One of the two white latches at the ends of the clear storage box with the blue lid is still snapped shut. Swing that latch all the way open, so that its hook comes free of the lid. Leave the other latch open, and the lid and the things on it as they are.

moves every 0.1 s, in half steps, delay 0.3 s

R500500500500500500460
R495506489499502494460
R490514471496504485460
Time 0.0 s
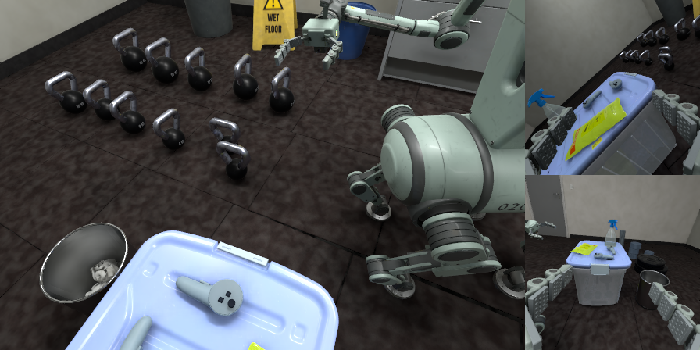C550 R517590414452514413414513549116e630598463 L543604242425516565564543563116e649585262

R482524449493506475460
R478534435492508469460
R475538426492508467463
R473540422492510465500e469514472
R473540422492510465500e466516466
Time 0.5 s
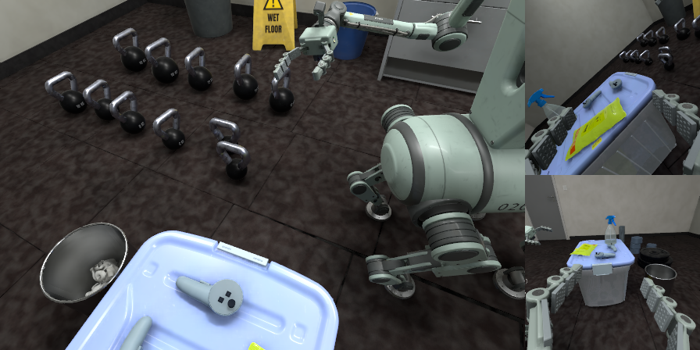C550 R513596402452518415421533552073e627599461 L543604242425516565564543563116e649585262

R473538422492510465500e464516463
R471540424492508465500
R473540424490508465500
R473540422490510465500
R473540422492510465500
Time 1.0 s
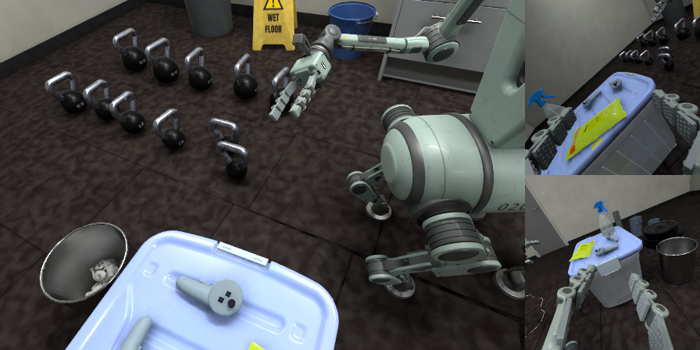C550 R506606383452527416439558554057e617604452 L543604242425516565564543563116e649585262

R473540422492510465500e459512439
R473540422492510465500e460510433
R473538422492510465500e460504435
R473538424492510465500e457500436
R473540424492508465500e458496434
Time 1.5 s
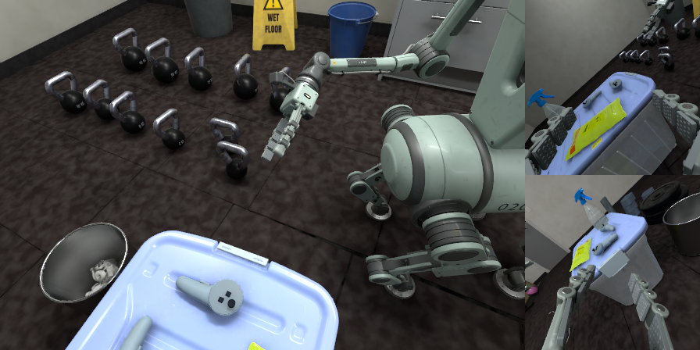C550 R498617361456535418466579552057e606607437 L543604242425516565564543563116e649586262

R473540424492508465500
R475536428492510465500
R478534437492510465500
R482528449494508469500e459484475
R487520462495506477500e465486490
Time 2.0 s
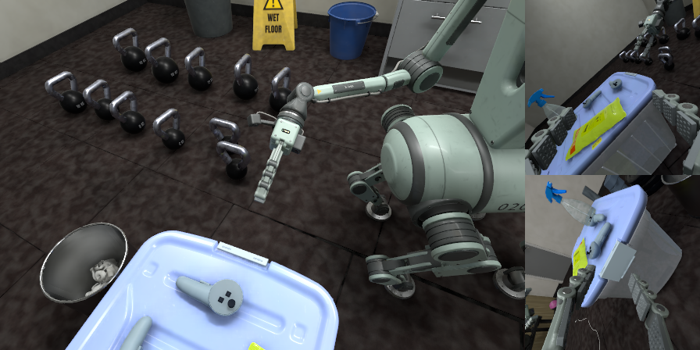C550 R491628340462542418499589546057e594605419 L543604242425516565564543563116e649585262

R491512479498504486500
R497506492499502494500
hold
hold
R500500498
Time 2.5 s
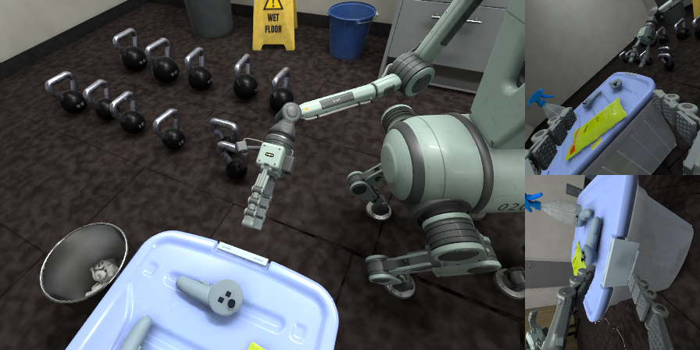C550 R488632331466545417518589542057e587602415 L543604242425516565564543563116e649585262

R496510485e488496503
R489518472e476490501
R486522470e475488493
R488520468e475486489
R488522468e473484491
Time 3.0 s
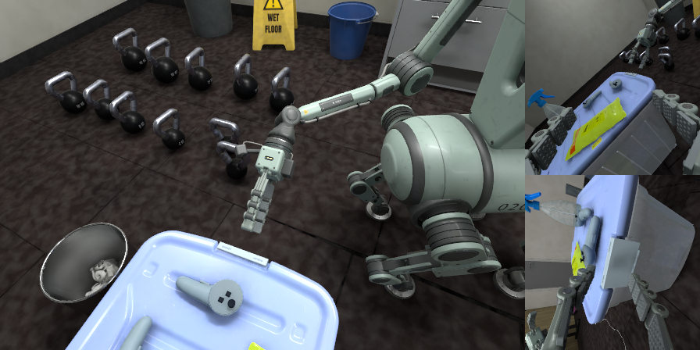C550 R486635328466545417517589542057e584601415 L543604242425516565564543563116e649586262

R488522468e471482492
R489522474e473484493
R492522481e481486488
R497522490
R498522498
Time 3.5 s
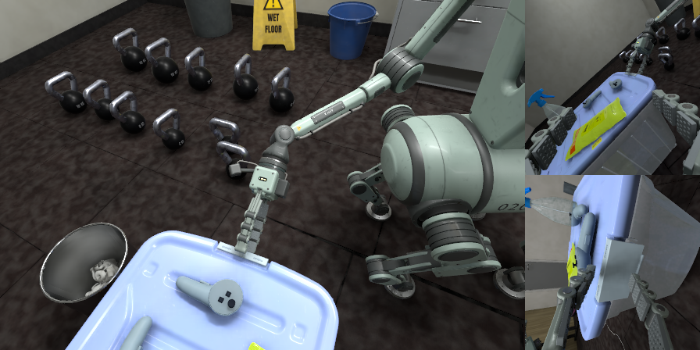C550 R483641320466545417517589542057e576597412 L543604242425516565564543563116e649586262

R500526502
R501534504500502500500
R501534504496502501500
R503534506492500503500
R503534508490500503500
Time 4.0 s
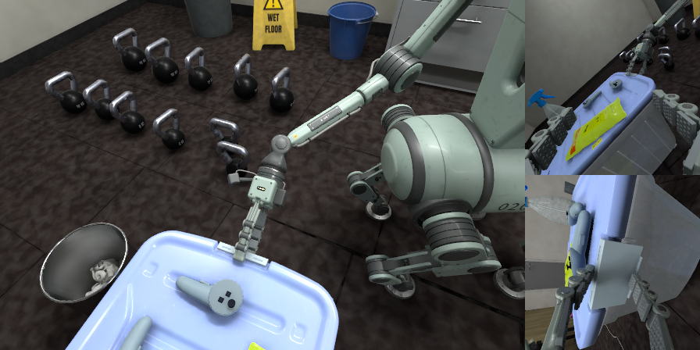C550 R482644318466542416516591539061e575595409 L543603242425516565564543563116e649585262

R505532511490502503500
R504530513494502503500
hold
hold
hold
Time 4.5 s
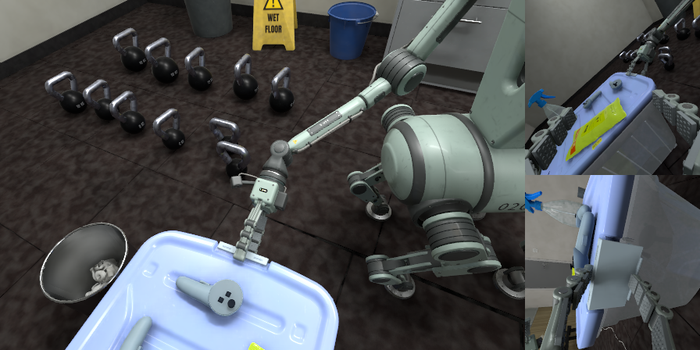C550 R482645318464531412511595529061e576596406 L543603242425516565564543563116e649585262

hold
R503530506504500497507
Re490498513
hold
R503522506508502497510e493500521
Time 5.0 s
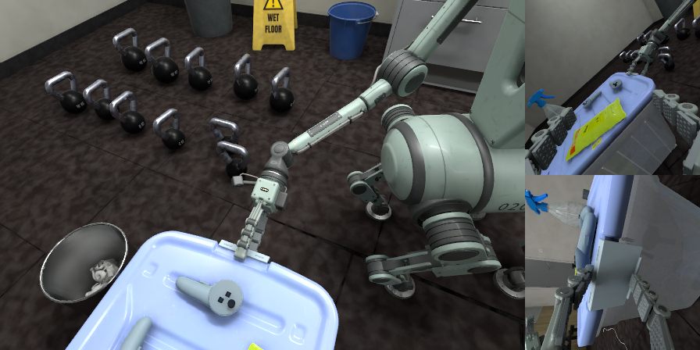C550 R482645318464529411511596527061e576595405 L543603242425516565564543563116e649585262

R503510506508502497504e499502524
R503496508506500497500
R506498515
R509504523506500499500
R511514528506500497500
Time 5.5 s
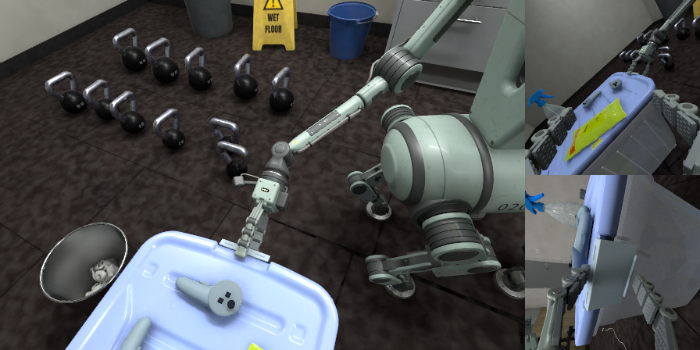C550 R483646320464533413513594530068e575596410 L543604242425516565564543563116e649586262

R511518526506500497500
R509522523
R508520519504500499500
R506520515506500497500
R503514508
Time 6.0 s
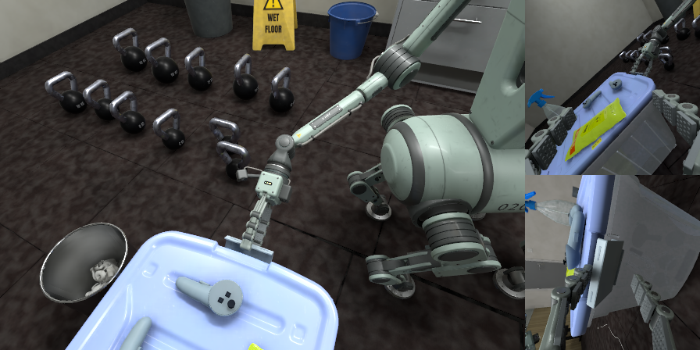C550 R485649326464537414514593534066e578598417 L543603242425516565564543563116e649585262

R501508504502500498500
R501508504502500498500
hold
hold
R503494504502500498540
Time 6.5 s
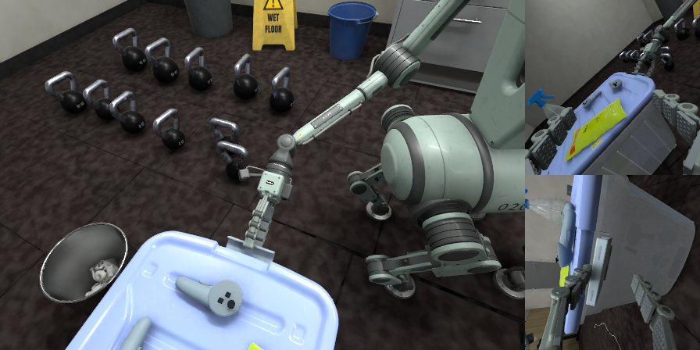C550 R486651328465540415515592537067e578598418 L543603242425516565564543563116e649585262

R505482509506500497540
R511474528508500497540
R518472549511500495540
R526472566513500494540e519500579
R530470568515498494531e519496575
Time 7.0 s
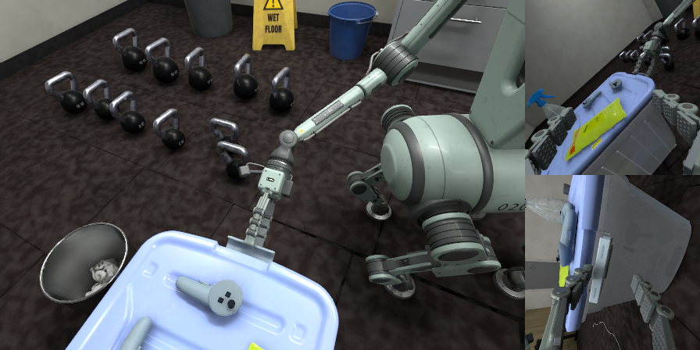C550 R488647332465545418517589542078e578598425 L543604242425516565564543563116e649586262

R525476559513498494500
R519482543509500495500
R509490521
R503498506
hold
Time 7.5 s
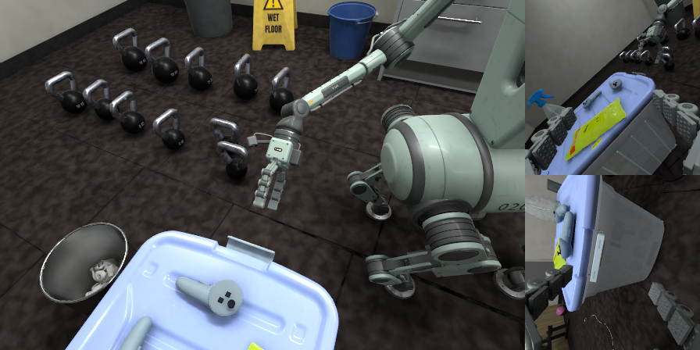C550 R494641347468556423522583551116e583597443 L543604242425516565564543563116e649585262

hold
hold
hold
hold
hold
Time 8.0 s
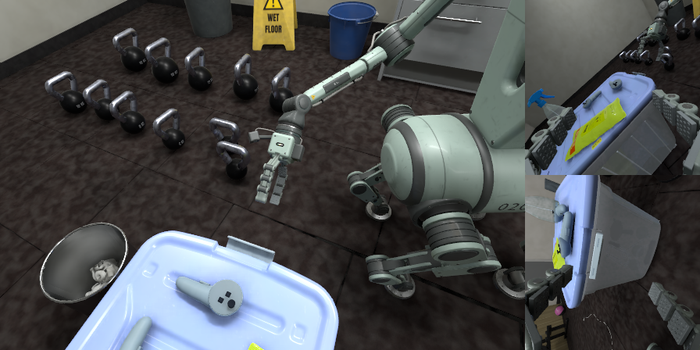C550 R495641347468556423522583551116e583597443 L543604242425516565564543563116e649585262

hold
hold
hold
hold
hold
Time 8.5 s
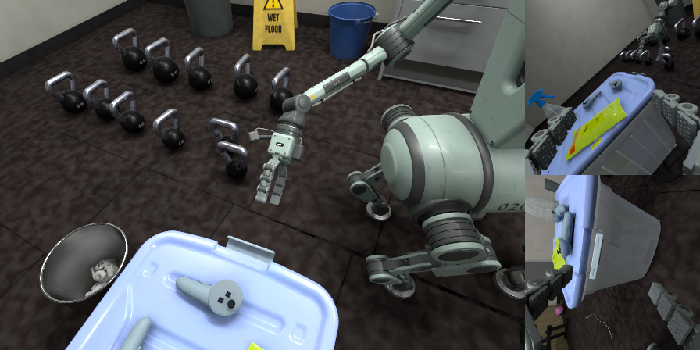C550 R494641347468556423522583551116e583597443 L543604242425516565564543563116e649585262

hold
hold
hold
hold
hold
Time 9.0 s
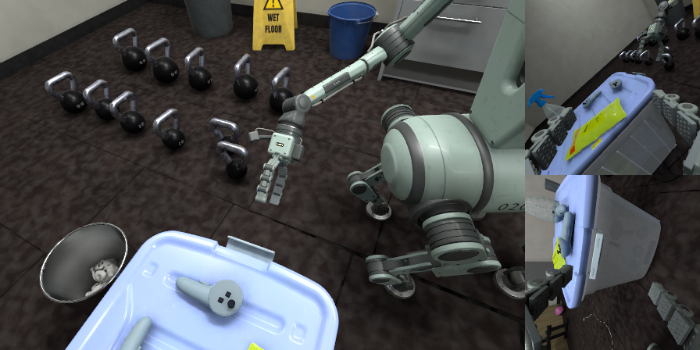C550 R494641347468556423522583551116e583597443 L543604242425516565564543563116e649585262

done
